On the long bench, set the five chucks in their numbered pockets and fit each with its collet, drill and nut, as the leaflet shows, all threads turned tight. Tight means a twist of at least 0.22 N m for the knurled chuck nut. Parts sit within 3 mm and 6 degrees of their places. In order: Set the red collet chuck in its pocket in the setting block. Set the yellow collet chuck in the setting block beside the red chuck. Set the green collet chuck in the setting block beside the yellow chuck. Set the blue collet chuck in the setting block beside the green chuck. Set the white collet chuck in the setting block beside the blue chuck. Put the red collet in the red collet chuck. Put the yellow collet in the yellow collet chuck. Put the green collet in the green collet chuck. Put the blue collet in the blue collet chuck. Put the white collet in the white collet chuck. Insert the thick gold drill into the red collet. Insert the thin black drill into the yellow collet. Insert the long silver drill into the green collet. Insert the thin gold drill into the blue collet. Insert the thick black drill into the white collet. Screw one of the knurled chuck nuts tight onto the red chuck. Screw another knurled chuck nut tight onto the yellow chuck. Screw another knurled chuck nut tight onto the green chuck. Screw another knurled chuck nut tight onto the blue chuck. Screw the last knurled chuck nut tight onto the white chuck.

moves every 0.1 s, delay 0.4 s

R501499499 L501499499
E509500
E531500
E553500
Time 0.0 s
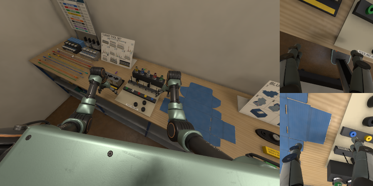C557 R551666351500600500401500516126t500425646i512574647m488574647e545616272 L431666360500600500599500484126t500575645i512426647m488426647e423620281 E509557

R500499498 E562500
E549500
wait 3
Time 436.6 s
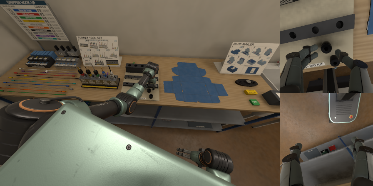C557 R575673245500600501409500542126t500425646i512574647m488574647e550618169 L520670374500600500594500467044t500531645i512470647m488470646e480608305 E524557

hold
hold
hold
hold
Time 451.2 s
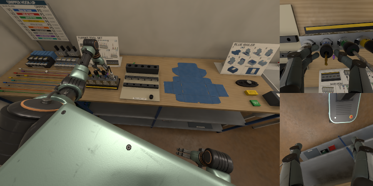C557 R575673245500600501409500542126t500425646i512574647m488574647e551618169 L419642399500600500400500508038t500528645i512472647m488474646e415595320 E524557

L500498498500443499500
L500498499500442499500
L500498499500442500500
L501499499500442500500
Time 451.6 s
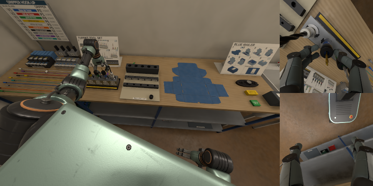C557 R575673245500600501409500542126t500425646i512574647m488574647e551618169 L420643399500600500426500433038t500528645i512472647m488473646e416595320 E524557

L501499499500443500500
L500499499500442500500
L500498499500443500500
L500498499500442500500
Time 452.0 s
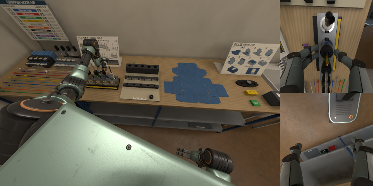C557 R575673245500600501409500542126t500425646i512574647m488574647e551618169 L420642399500600500500500400038t500528645i512472647m488473646e416595320 E524557

L500498499501443500500
L500499499501443500500
L500499498500442500500
L500499498500442500500
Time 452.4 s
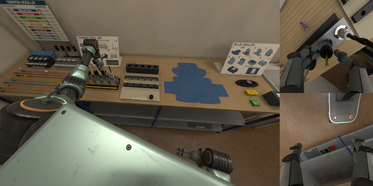C557 R575673245500600501409500542126t500425646i512574647m488574647e551618169 L420642399500600500574500432038t500528645i512472647m488473646e416595320 E524557

L500498499500443500500
L500498499500447500500
L500498498500466500500
L500499498
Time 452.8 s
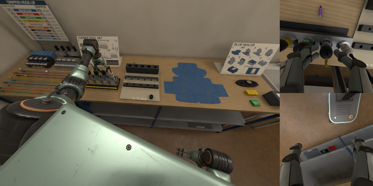C557 R575673245500600501409500542126t500425646i512574647m488574647e551618169 L419642399500600500600500509038t500528645i512472647m488473646e416595320 E524557

hold
L500499499500500500500
hold
Lt500496500i500505500m500503501
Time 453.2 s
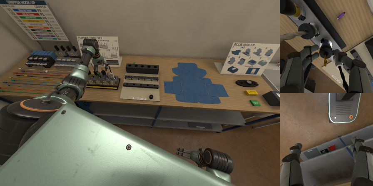C557 R575673245500600501409500542126t500425646i512574647m488574647e551618169 L419642399500600500570500571038t500528645i512472647m488473646e416595320 E524557

Lt500495500i500506500m500504501
Lt500495500i500506500m500504500
Lt500495500i500506500m500506500
Lt500501500i500506500m500506500
Lt500499499i500502499m500501499
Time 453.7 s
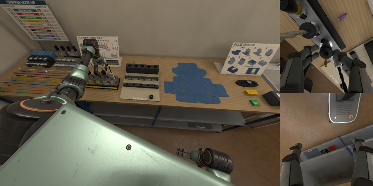C557 R575673245500600501409500542126t500425646i512574647m488574647e551618169 L419643399500600500569500572037t500528645i512473647m488474646e416595320 E524557

Lt500488496i500508497m500507497
Lt500478492i500514495m500514495
L501498499500504500500t500473489i500519493m500519493
L501498498500523500500
L501498498501544500500i500520492m500520493
L500498498501555500500
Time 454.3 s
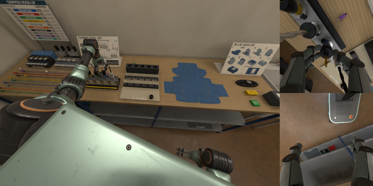C557 R575673245500600501409500542126t500425646i512574647m488574647e551618169 L419643399500600500569500572028t500524645i512480647m488478647e416595320 E524557

L500498499500557500500
L500498499500557500500
L501498499500558500500
L500498499501558500500
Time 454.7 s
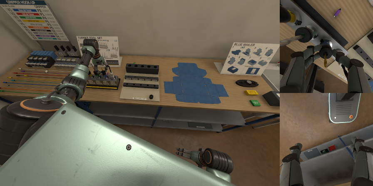C557 R575673245500600501409500542126t500425646i512574647m488574647e551618169 L419643399500600500588500547026t500522645i512480647m488478646e416595320 E524557

L500498499501557500500
L500498499500558500500
L501498499500558501500
L501498499501557501500
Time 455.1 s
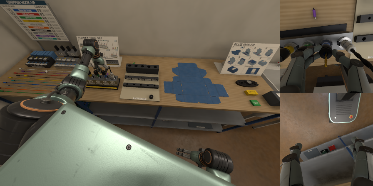C557 R575673245500600501409500542126t500425646i512574647m488574647e551618169 L419643399500600500594500467025t500522645i512480646m488478646e416595320 E524557

L500498499501557500500
L500498499500557500500
L500498499500558500500
L501498499501557500500
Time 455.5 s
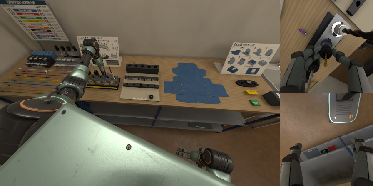C557 R575673245500600501409500542126t500425646i512574647m488574647e551618169 L420643399500600500539500408025t500522645i512480646m488479646e416595320 E524557

L500498499501557500500
L500498499500558500500
L501498499500558500500
L501498499501558500500
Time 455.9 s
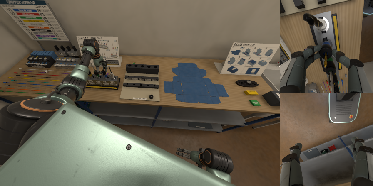C557 R575673245500600501409500542126t500425646i512574647m488574647e551618169 L420643399500600500459500409025t500522645i512480646m488479646e416595320 E524557

L501498499501558500500
L500498499500557500500
L501498499500558500500
L501498499500556500500
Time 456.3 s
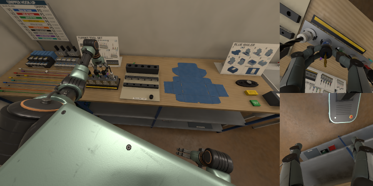C557 R575673245500600501409500542126t500425646i512574647m488574647e551618169 L419643399500600500405500468025t500522645i512480646m488479646e416595320 E524557

L501498499501558500500
L501498499501557500500
L501498499501555501500
L501498499500536501500
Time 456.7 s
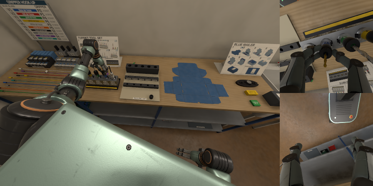C557 R575673245500600501409500542126t500425646i512574647m488574647e551618169 L419643399500600500412500548025t500522645i512480646m488479646e415595320 E524557

hold
hold
hold
Lt500487496i500510497m500510497
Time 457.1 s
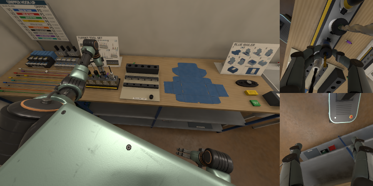C557 R575673245500600501409500542126t500425646i512574647m488574647e551618169 L419643399500600500475500597025t500522645i512480646m488478646e415595320 E524557

Lt500499500i500501500m500501500
Lt500501500i500499500m500499500
L501498498500496500500t500502500i500498500m500498500
L501499498500477500500t500503500i500497500m500497500
L501499498500456500500t500504500i500494500m500496500
L500499498501445500500t500504500
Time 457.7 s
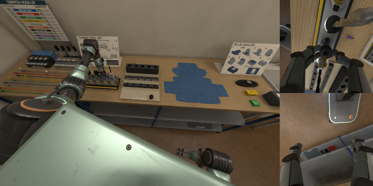C557 R575673245500600501409500542126t500425646i512574647m488574647e551618169 L419643399500600500487500599028t500524646i512479647m488477647e416595320 E524557

L500498498501443500500t500502500
L500498498500442500500
L501499498500442499500
L501499499500442499500
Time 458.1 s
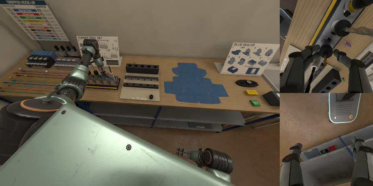C557 R575673245500600501409500542126t500425646i512574647m488574647e551618169 L419643399500600500448500585036t500528646i512474647m488474647e416595320 E524557

L500499499500443500500
L501499499500442500500i500501500
L501499498500442500500
L501498498500443500500
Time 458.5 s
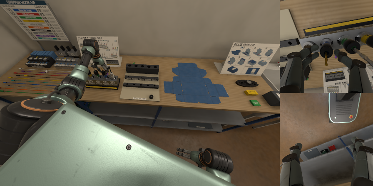C557 R575673245500600501409500542126t500425646i512574647m488574647e551618169 L419643399500600501402500520039t500529646i512472647m488473647e415595320 E524557

L501498499500442500500
L501498499500443499500
L500499499500444499500
L500499499500443500500
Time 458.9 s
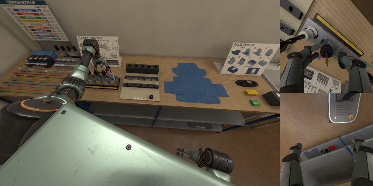C557 R575673245500600501409500542126t500425646i512574647m488574647e551618169 L420643399500600500419500441039t500529646i512473647m488472647e415595320 E524557

L500498499500443500500
L500498499500442500500
L500498500500442500500
L501498499500442500500
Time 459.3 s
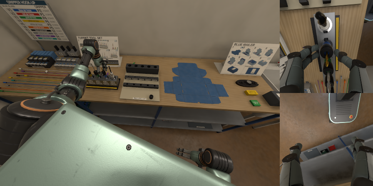C557 R575673245500600501409500542126t500425646i512574647m488574647e551618169 L420643399500600500489500401039t500529646i512473647m488472647e415595320 E524557

L500498499500443500500
L499499499500443500500
L500499499500443500500
L500499498500443500500
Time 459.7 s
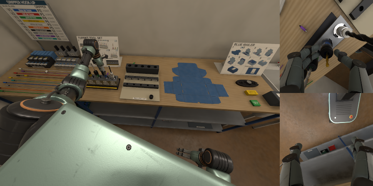C557 R575673245500600501409500542126t500425646i512574647m488574647e551618169 L420643399500600500567500425039t500529646i512473647m488472647e416595320 E524557

L500498498500444500500
L500498498500444500500
L500498499500446500500
L500499499500466501500
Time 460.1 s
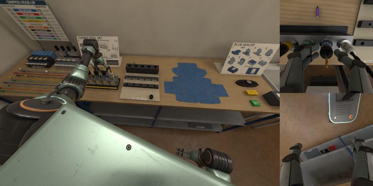C557 R575673245500600501409500542126t500425646i512574647m488574647e551618169 L419643399501600500600499499039t500529646i512473647m488472647e416595320 E524557

hold
L501499498500498500500
hold
hold
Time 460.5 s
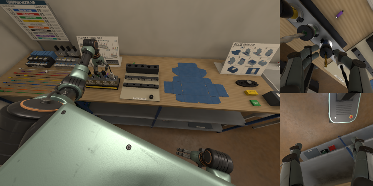C557 R575673245500600501409500542126t500425646i512574647m488574647e551618169 L419643399500600500572500569039t500529646i512473647m488472647e415595320 E524557

Lt500495500i500505500m500505500
Li500506500m500506500
Lt500494500i500506500m500506500
Lt500499500i500506500m500506500
Lt500499499i500502499m500502499
